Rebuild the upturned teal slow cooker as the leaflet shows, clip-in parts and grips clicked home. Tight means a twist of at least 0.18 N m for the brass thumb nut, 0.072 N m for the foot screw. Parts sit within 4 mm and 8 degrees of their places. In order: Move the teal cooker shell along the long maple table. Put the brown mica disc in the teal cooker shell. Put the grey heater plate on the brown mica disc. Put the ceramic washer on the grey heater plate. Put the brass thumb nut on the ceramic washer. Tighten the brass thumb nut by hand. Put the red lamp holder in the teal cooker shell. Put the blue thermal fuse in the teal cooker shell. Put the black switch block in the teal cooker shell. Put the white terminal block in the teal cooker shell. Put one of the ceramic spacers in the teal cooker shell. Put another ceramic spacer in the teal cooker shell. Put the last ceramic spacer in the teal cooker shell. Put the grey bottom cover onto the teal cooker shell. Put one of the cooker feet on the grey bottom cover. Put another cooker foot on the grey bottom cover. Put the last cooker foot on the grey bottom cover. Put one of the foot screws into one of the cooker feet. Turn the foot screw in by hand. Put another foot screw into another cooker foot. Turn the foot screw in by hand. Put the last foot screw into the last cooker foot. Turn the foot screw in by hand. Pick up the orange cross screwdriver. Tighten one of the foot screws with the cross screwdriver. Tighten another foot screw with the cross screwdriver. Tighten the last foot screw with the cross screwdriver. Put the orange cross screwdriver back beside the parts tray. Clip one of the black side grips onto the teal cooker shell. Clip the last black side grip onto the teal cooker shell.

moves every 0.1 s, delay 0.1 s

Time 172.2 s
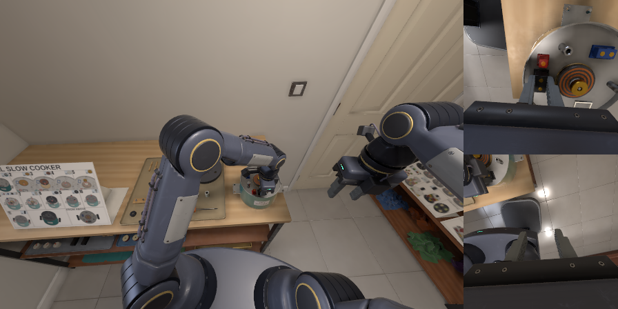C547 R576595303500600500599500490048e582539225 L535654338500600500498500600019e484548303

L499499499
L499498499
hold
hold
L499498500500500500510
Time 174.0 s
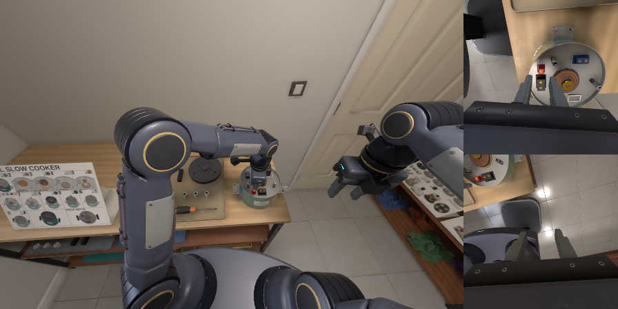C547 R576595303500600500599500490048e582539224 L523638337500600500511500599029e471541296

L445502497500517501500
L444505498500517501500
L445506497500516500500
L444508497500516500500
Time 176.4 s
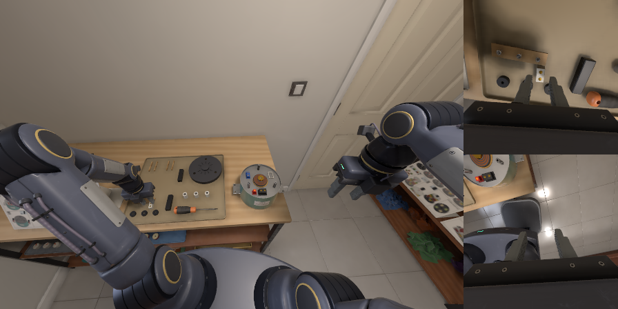C547 R576595303500600500599500490048e583539224 L404673332500600500599500517029e417547293

hold
hold
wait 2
L502499499
hold
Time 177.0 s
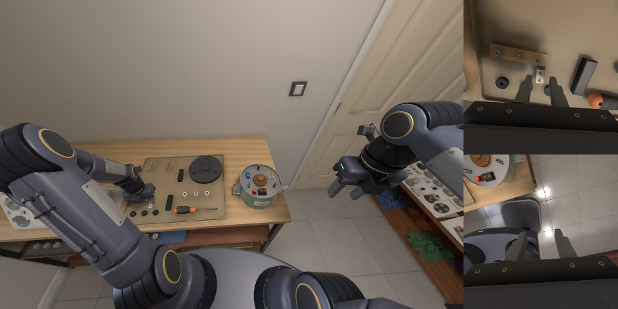C547 R576595303500600500599500490048e583539224 L404673332500600500599500517029e417548294

hold
hold
L499503499
L498506500500501500500
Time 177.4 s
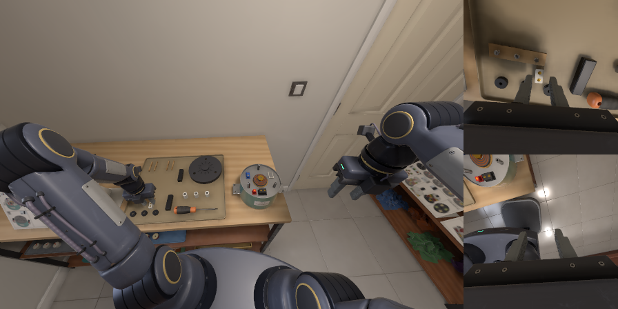C547 R576595303500600500599500490048e583539224 L405673332500600500599500517029e417548294

L498510500
L499512499
L500511499
L500508499
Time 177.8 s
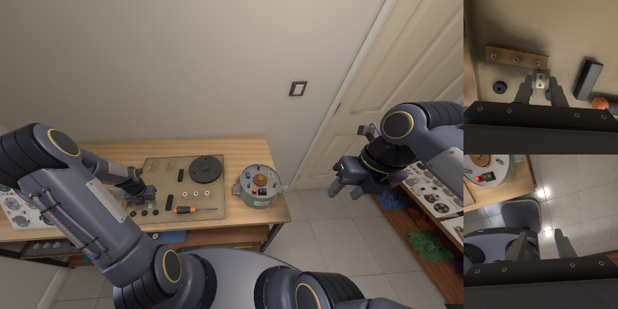C547 R576595303500600500599500490048e583539224 L404678333500600500599500516029e416550297

L500504499
hold
hold
L500499499500500500471
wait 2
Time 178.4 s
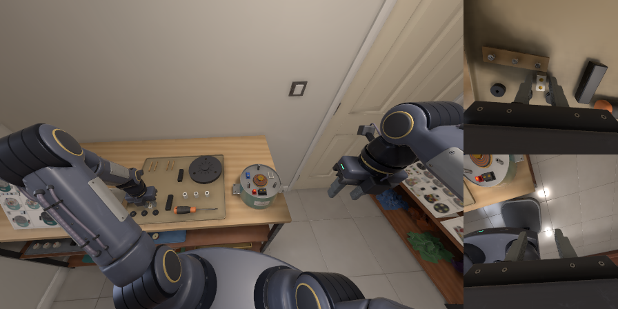C547 R576595303500600500599500490048e583539224 L404680333500600500599500516029e415552298

hold
hold
hold
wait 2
L501493499
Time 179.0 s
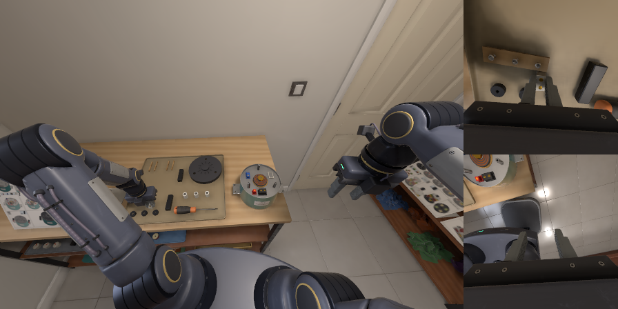C547 R576595303500600500599500490048e583539224 L404680333500600500599500516015e415552298

L502485499
L506472500
L512462501
L524459504500501500500
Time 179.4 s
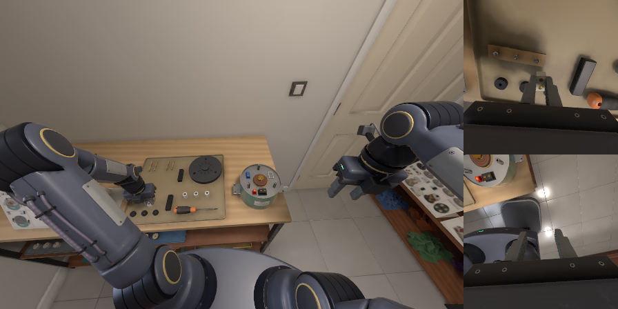C547 R576595303500600500599500490048e583539224 L407669333500600500599500516015e419545291

L535464506
L545473507500501500500
L550480508500502500500
L552484509e508496498
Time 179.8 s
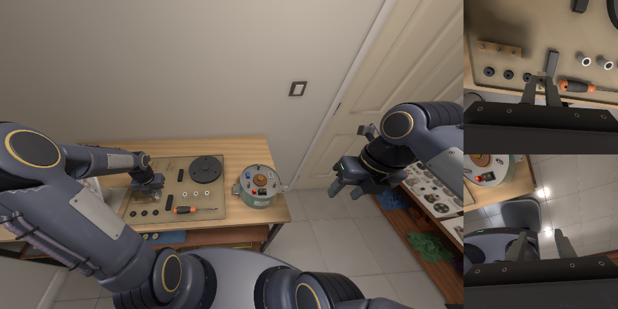C547 R576595303500600500599500490048e583539225 L421658336500600500599500515015e424541285

L553485509
L551486509500501499500
L552486510500502499500
L552486509
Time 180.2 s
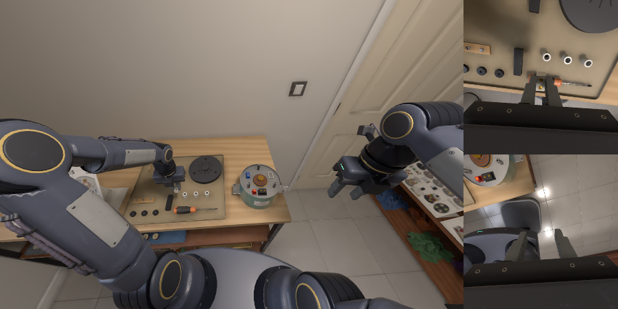C547 R576595303500600500599500490048e583539224 L443652340500600500599500513015e428539285

L552486509500502500500
L553486509
L553486509
L553486509500501499500
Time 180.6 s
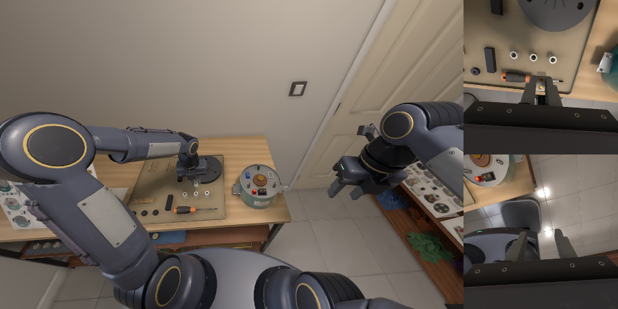C547 R576595303500600500599500490048e582539224 L465646345499600500599501510015e434539290

L553488509500502499500
L553490509
L552491509500502500500
L553492510
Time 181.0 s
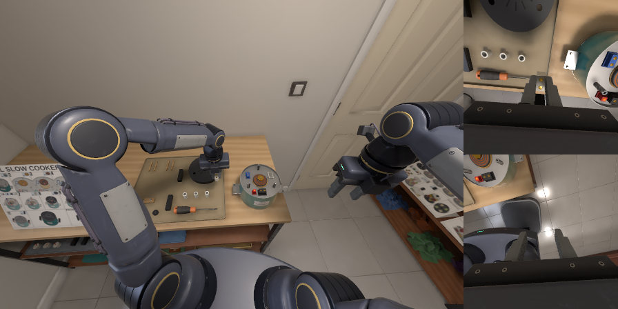C547 R576595303500600500599500490048e582539224 L488641349500600500600500509015e443541297

L554493510501501499500
L554495509501501499500
L552496509501502500500
L553498509500502500500
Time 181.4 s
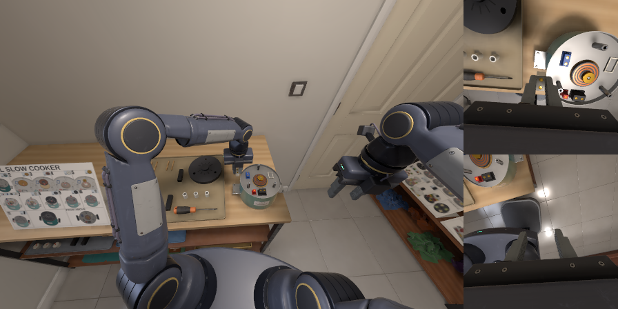C547 R576595302500600500599500490048e582539224 L511639353500600500600500507015e457544305

L552499509
L553499509500501499500
L552500509501502499500
L550501509
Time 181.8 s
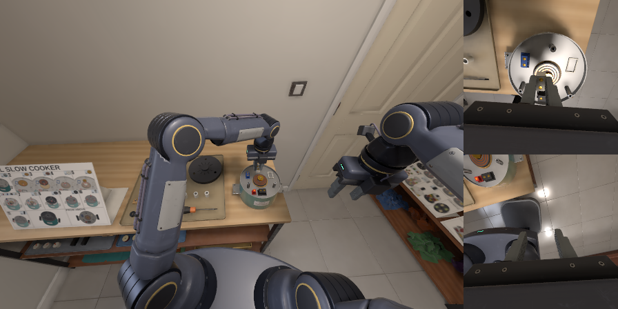C547 R576595302500600500599500490048e582539224 L534638358500600499600500505015e473552312

L542503508
L527507505
L512510502500501500500
L501507500
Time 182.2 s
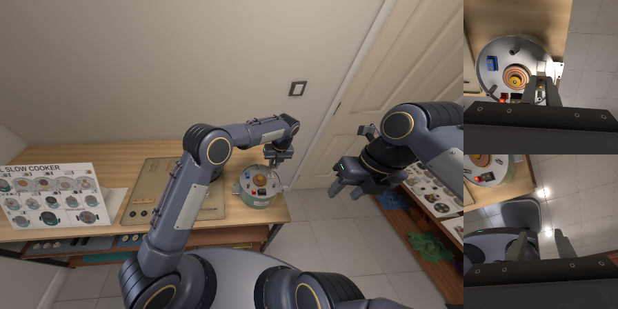C547 R576595302500600500599500490048e582539224 L549641361499600500600501503015e488563316

hold
hold
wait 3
L498500499
L497500499
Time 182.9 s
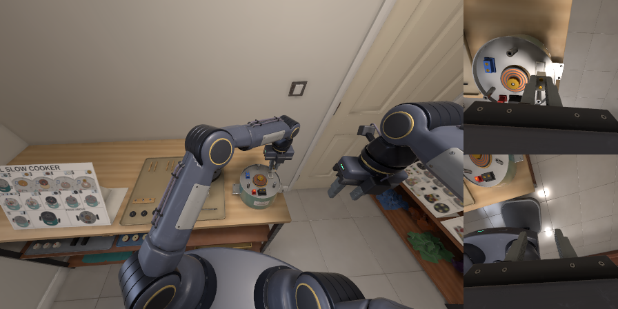C547 R576595302500600500599500490048e582539224 L549642361499600500600501503015e489563316

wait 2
L499499499
hold
L499502499
L499509499
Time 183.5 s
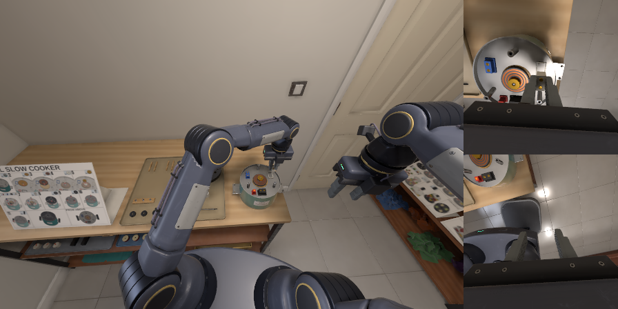C547 R576595302500600500599500490048e582539224 L549642361499600500600501503015e488563316

L499517499
L498522499501500499500
L498521499
L499514499
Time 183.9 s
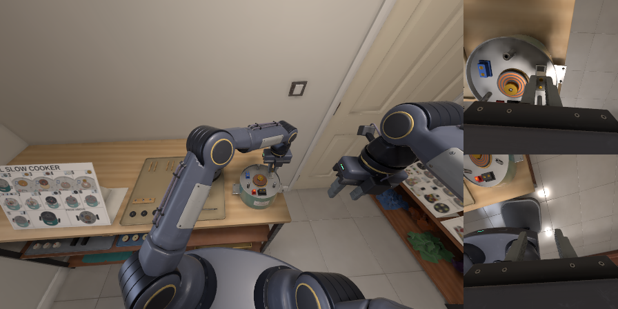C547 R576595302500600500599500490048e582539224 L549649361500600500600500503015e489564317

L500509499
L499506499500501500500
L499504499e499505504
hold
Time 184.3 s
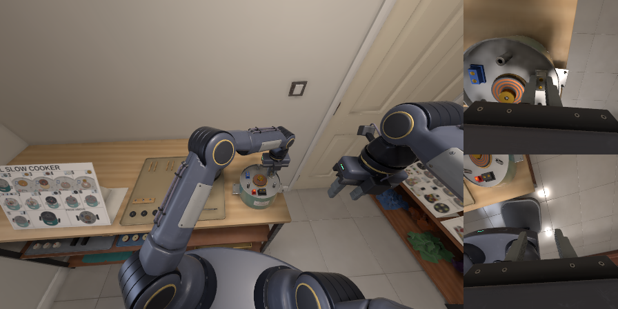C547 R576595302500600500599500490048e582539224 L549654361500600500600500502015e489566318

hold
hold
L498505499
L498508499
L498510499
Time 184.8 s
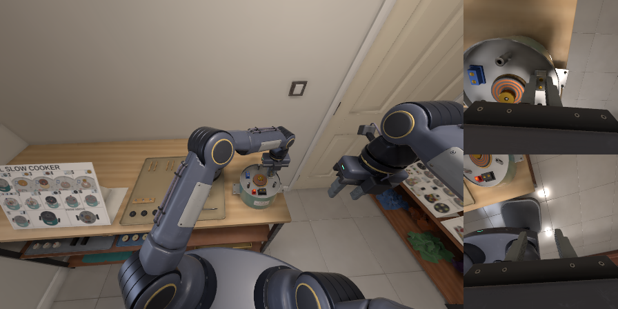C547 R576595302500600500599500490048e582539224 L549654361500600501600500502015e489566319

L498513499
hold
hold
L499509499
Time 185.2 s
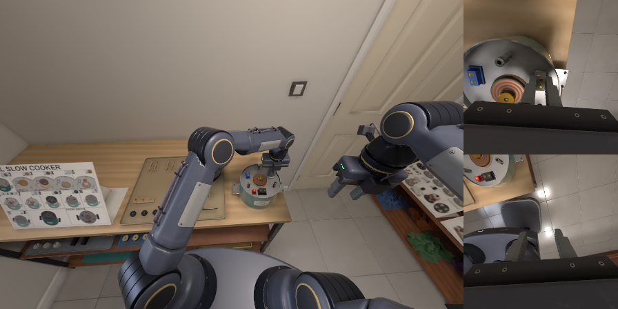C547 R576595303500600500599500490048e582539225 L549654362501600501600499502015e489567319

L499505499
L499502499
L499499499
L499498499
hold
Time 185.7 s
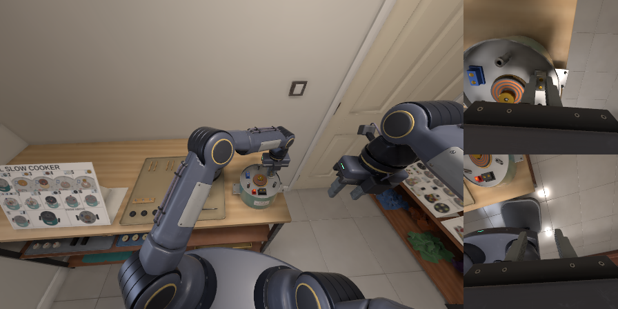C547 R576595302500600500599500490048e582539224 L549654361500600500600500502015e489566319

hold
L499498499500500500510
L499498499500500500506
hold
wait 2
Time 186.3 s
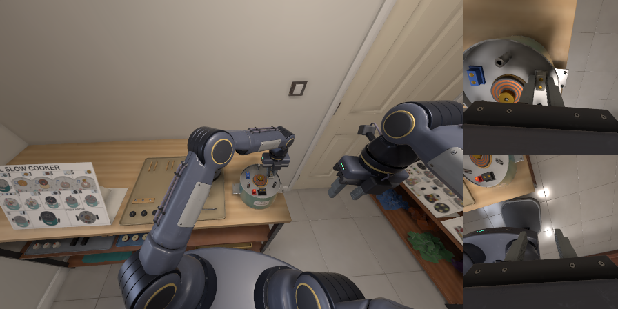C547 R576595302500600500599500490048e582539224 L549654361501600500600499502022e489566319

hold
L498496499
L498490499
L495479498
L489467497
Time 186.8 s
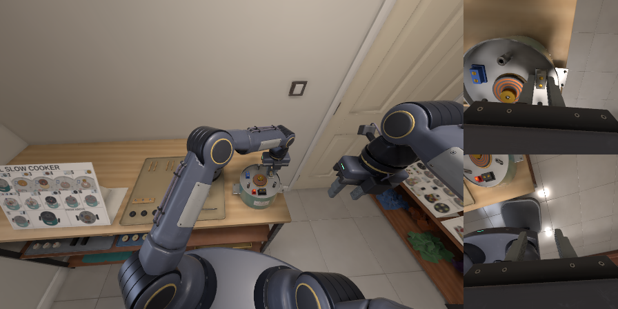C547 R576595302500600500599500490048e582539224 L548651361500600500600500502021e488564318

L477464495500500500513
L462471493500501501500
L451483491
L447494490500501500500
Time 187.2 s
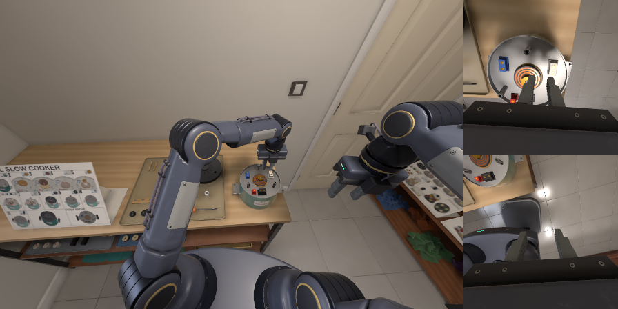C547 R576595302500600500599500490048e582539224 L537638359500600500600500501021e475553313

L445500490500502500500
L444501490
L445502490499501500500
L446504490499501500500
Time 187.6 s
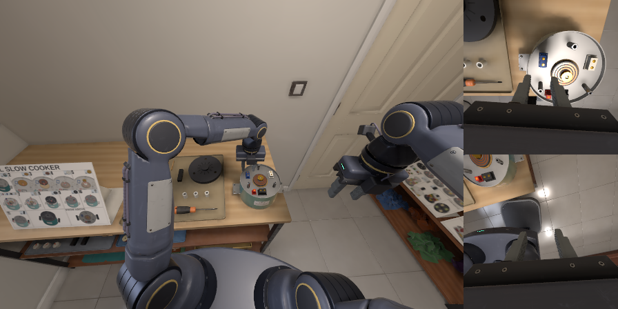C547 R576595302500600500599500490048e582539224 L517638355500600501600500499034e462547308

L446508490500502500500
L448514490
L450522490500501501500
L454529491500501501500
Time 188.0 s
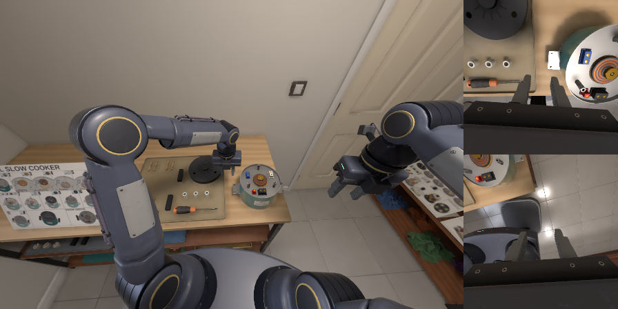C547 R576595302500600500599500490048e582539224 L491643351500600500600500497034e446542301

L460535492500502500500
L463539493
L470539494500501500500e491510515
L479537495
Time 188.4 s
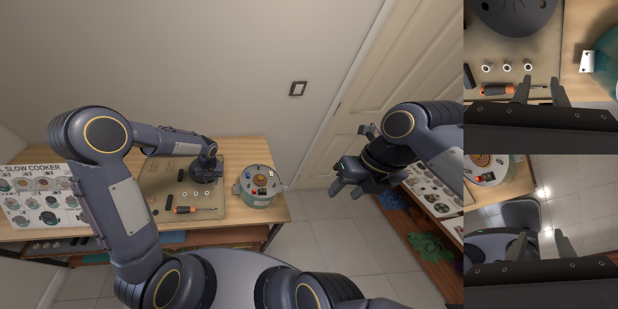C547 R576595303500600500599500490048e582539224 L477656348500600500600500495034e442544303

L488530497
L495522498
L498513499
L500506499
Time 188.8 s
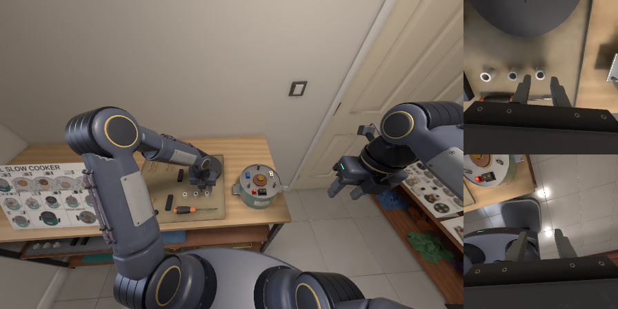C547 R576595302500600500599500490048e582539224 L471670347500600500600500495034e441548309

hold
L500499499
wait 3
L501499499
hold
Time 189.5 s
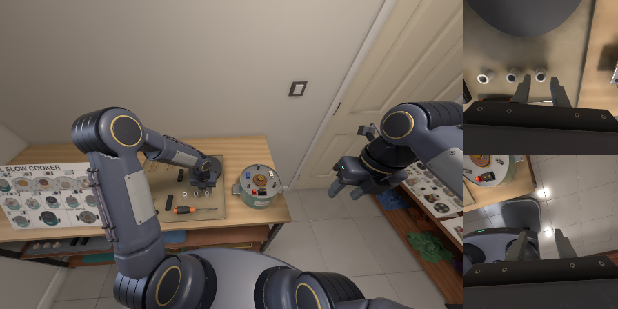C547 R576595302500600500599500490048e582539224 L471671347500600500600500495034e442549310

hold
hold
L499503500
L499507500500501500500
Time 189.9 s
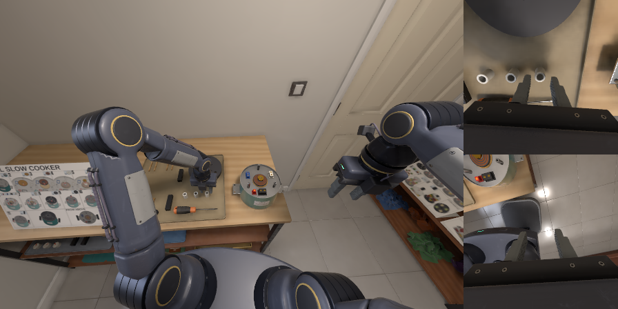C547 R576595302500600500599500490048e582539224 L471672347500600500600500495034e442549311

L499511500
L499512499
L499511499
L500509499
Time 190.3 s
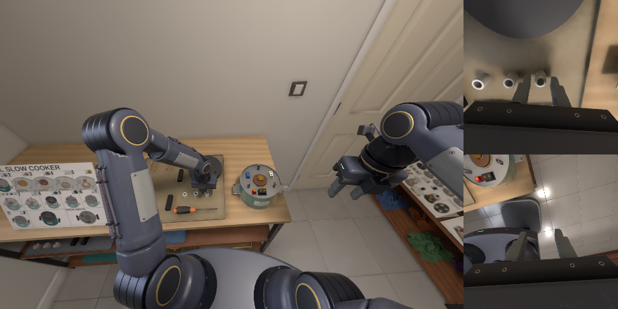C547 R576595302500600500599500490048e582539224 L470676347500600500600500494034e443551313

hold
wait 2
L500500499500500500476
hold
hold
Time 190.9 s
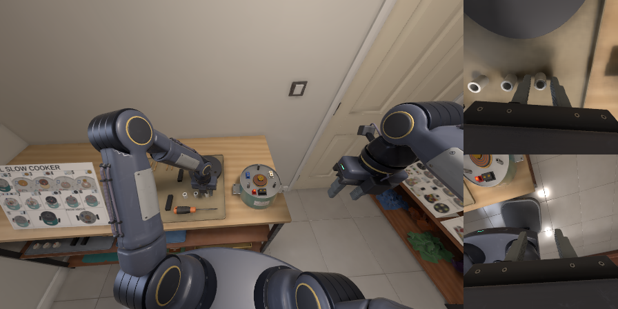C547 R576595302500600500599500490048e582539224 L471678347500600500600500494034e444553315

L499499499
hold
hold
hold
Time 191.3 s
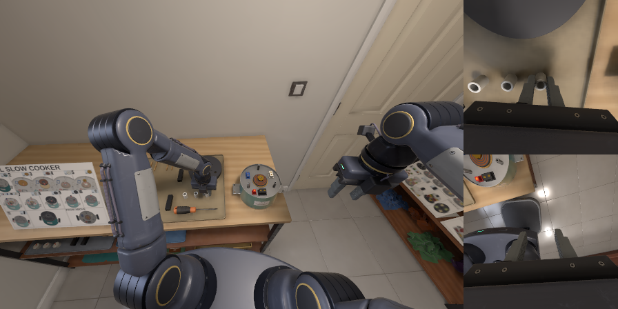C547 R576595302500600500599500490048e582539224 L470678347500600500600500494020e444553315

hold
L500492499
L501483499
L503469499
L506458499
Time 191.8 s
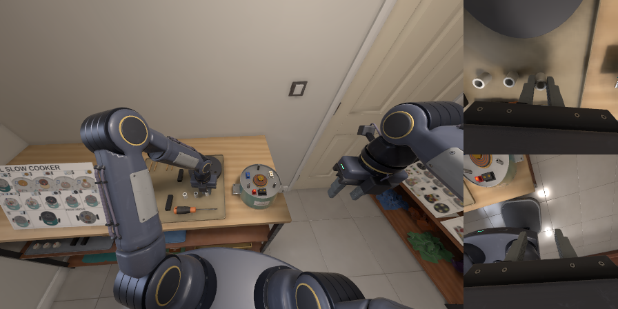C547 R576595302500600500599500490048e582539224 L471673347500600500600500494020e443551313

L512450499
L517449498
L524450499500499500500
L530451499
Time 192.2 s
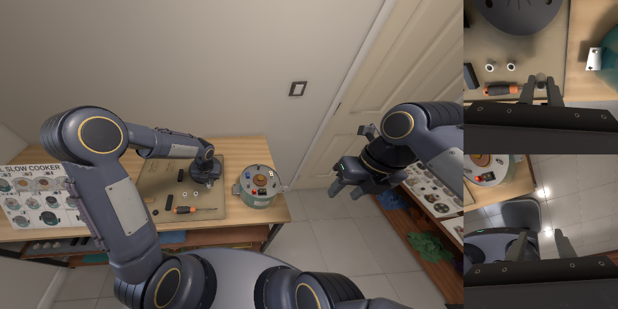C547 R576595302500600500599500490048e582539224 L477653347500600500600500494020e441543301

L535456498
L540460497
L546468497500499500500
L550476498
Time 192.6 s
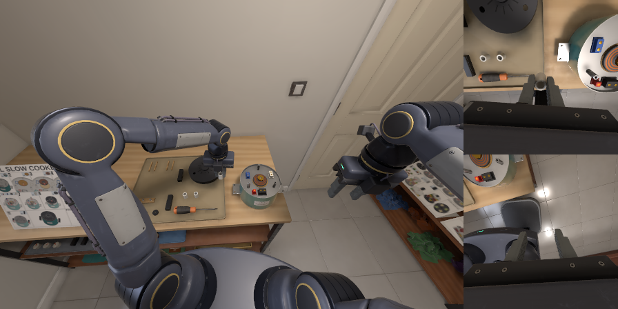C547 R576595303500600500599500490048e582539224 L492634347500600501600500495020e444540296

L552486498
L555492497500499500500
L557497497
L556499497
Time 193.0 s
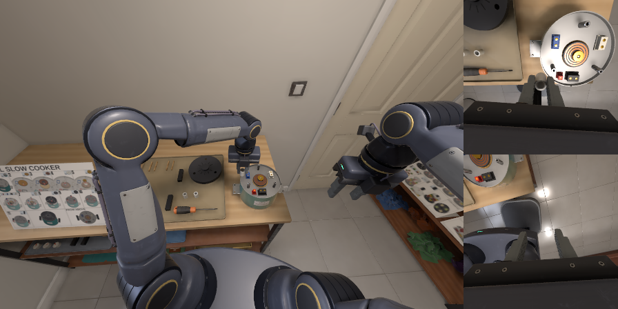C547 R576595303500600500599500490048e582539224 L516629346499600500600501496020e456541300

L555500497e537515515
L554500497500499499500
L551501498
L546502498
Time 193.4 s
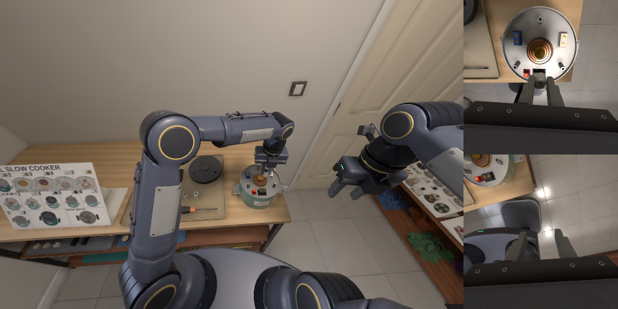C547 R576595302500600500599500490048e582539224 L539629346500600500600500497020e473548306

L529507498
L513511498
L503508499
hold
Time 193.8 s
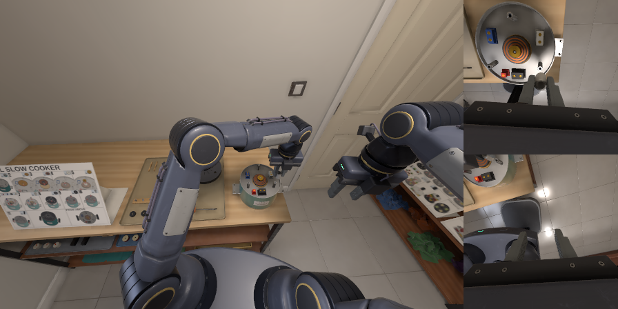C547 R576595302500600500599500490048e582539224 L550633345500600500600500497020e484553308

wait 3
L498499500
L497499500
hold
hold
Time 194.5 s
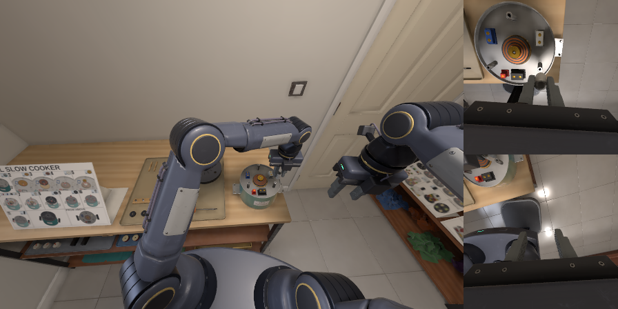C547 R576595302500600500599500490048e582539224 L550633345500600500600500497020e484553309

hold
L499505499
L499511499
L498517499
L498519499
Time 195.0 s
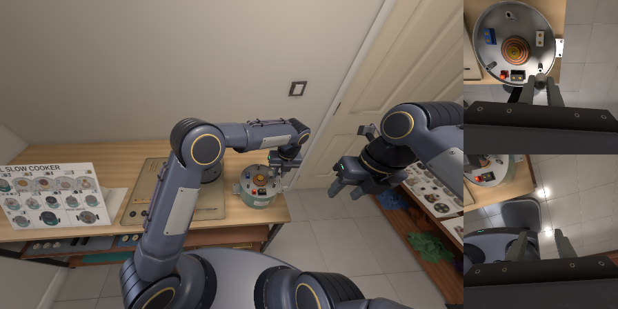C547 R576595302500600500599500490048e582539224 L550635345500600500600500497020e484554309

L498517499
L499511500
L499507499
L499505499
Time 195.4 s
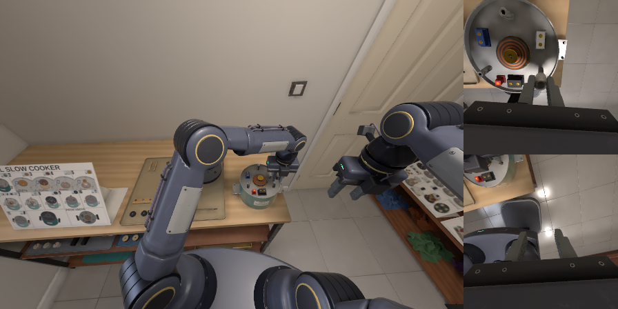C547 R576595302500600500599500490048e582539224 L550642345500600500600500497020e485556311

hold
hold
hold
L499505499
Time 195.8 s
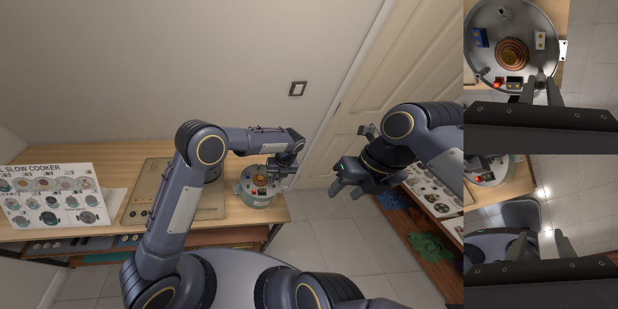C547 R576595302500600500599500490048e582539224 L550644345500600500600500497020e485556311

L499511499
L499516499
L499517499
L498514499
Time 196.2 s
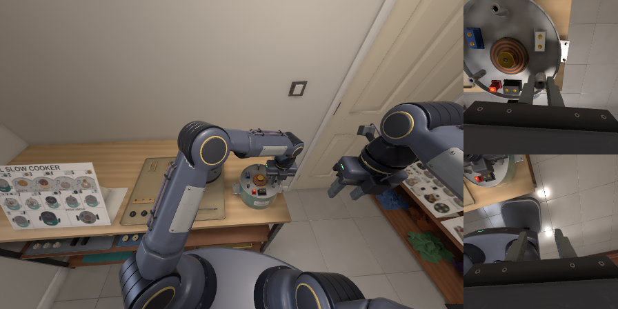C547 R576595302500600500599500490048e582539224 L550649345500600500600500497020e486557312

L499509499
L499504499
hold
hold
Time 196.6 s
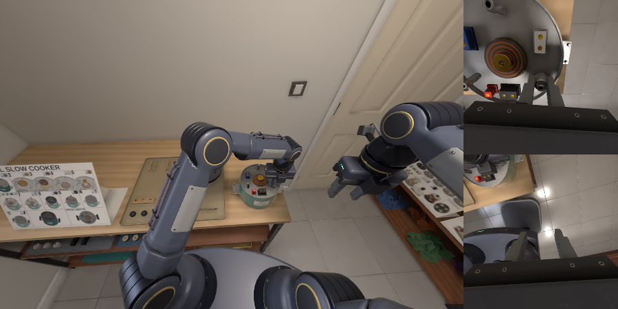C547 R576595302500600500599500490048e582539224 L550653345500600500600500497020e487559313

L499500500500500500510
L499500500500500500506
hold
hold
L499495499
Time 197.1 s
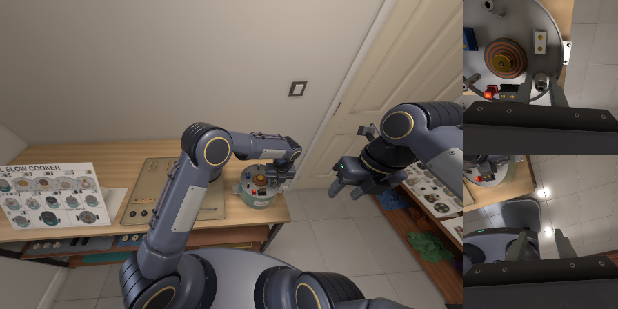C547 R576595302500600500599500490048e582539224 L550653346500600500600500497026e488559313

L498489499
L495479499
L489468499
L476466499500500500509
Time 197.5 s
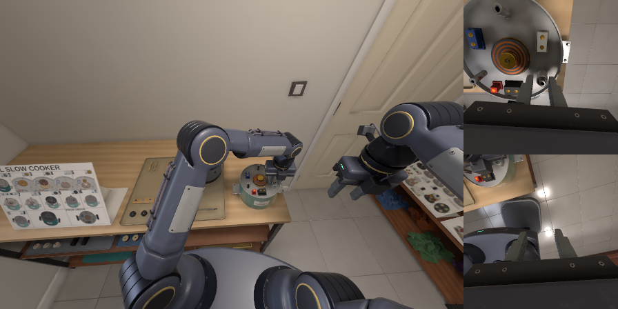C547 R576595302500600500599500490048e582539224 L548645345500600500600500497026e484555311

L461473499
L450485500
L446494500500501500500
L445501500
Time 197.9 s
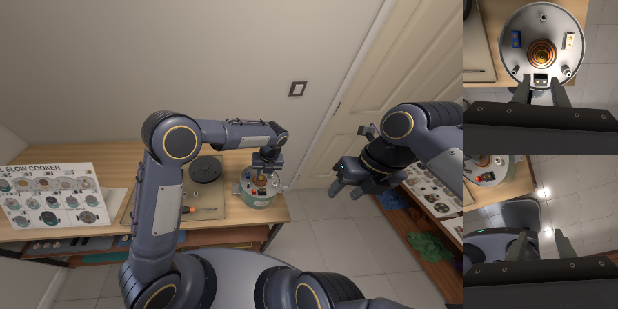C547 R576595302500600500599500490048e582539224 L532637346500600500600500497035e473548308

L445502500
L445503500e462491491
L446505499
L446508500500501500500
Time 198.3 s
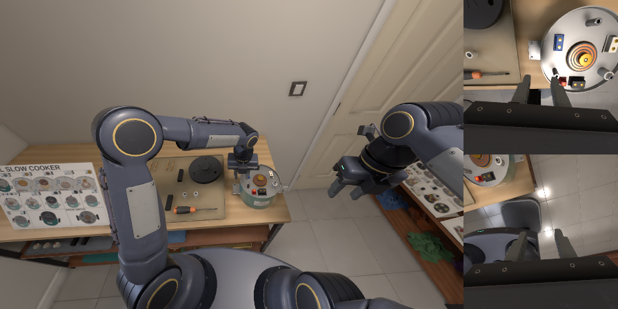C547 R576595302500600500599500490048e582539224 L509639346500600500600500496035e457543303

L447512500
L447516500500501501500
L449520499
L452522500
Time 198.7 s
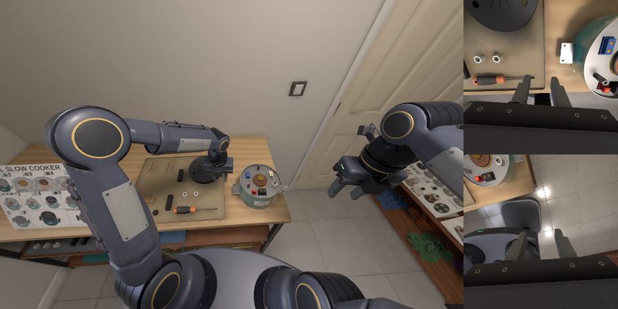C547 R576595303500600500599500490048e582539224 L487645346500600500600500495035e444541299

L452526500
L455527500500501500500
L456529499
L462531499
